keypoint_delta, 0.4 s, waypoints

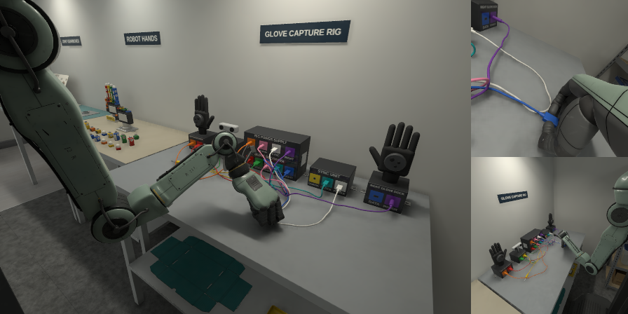R 97 469 599, 14 98 10, 66 -2 -75, 5, tips 22 38 128, 24 72 131, 8 52 89, -13 48 80. Base. Camera 467, 0 40 92, 100 -1 0

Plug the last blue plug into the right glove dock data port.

R500500500504501496497501504t501508496i502490495m500500496r500500496 B500500500
